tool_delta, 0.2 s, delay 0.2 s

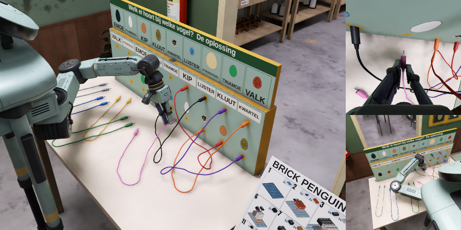R -18 838 1153, 32 93 -19, 64 -36 -68, 12. Base. Camera 922, 0 58 82, 100 0 0

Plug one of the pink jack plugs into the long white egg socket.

R527506519496499505489 B500500500
